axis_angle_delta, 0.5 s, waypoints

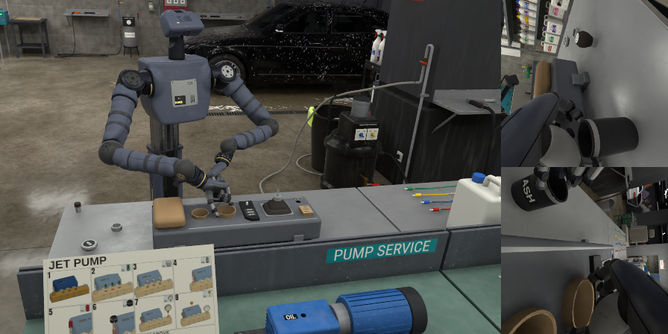R 608 -88 119, 57 14 -81, -25 97 -1, 46, tips 15 8 125, 15 93 127, 7 45 62, -10 43 56, -22 42 51. L 429 -14 81, 58 -4 -81, 6 100 0, 32, tips 15 -13 125, 16 -77 125, 6 -44 69, -10 -40 62, -21 -39 55. Base. Camera 1794 -837 914, -74 54 -40, 57 82 4

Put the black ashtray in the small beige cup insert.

right position: 0.0 0.0 0.4; gripper: 5.1; thumb: 0.0 -0.5 0.0; index: 0.0 0.4 0.0; middle: 0.0 0.0 0.0; ring: 0.0 0.0 0.0; little: 0.1 0.0 0.0
left position: 0.0 0.0 0.2; rotation: 0.05 0.05 1.00 0.5; gripper: 1.8; thumb: 0.2 -2.8 -0.5; index: 0.2 2.7 -0.6; middle: 0.0 0.0 -0.6; ring: 0.0 -0.1 -0.4; little: -0.1 -0.2 -0.4
base: 0.0 0.0 0.0
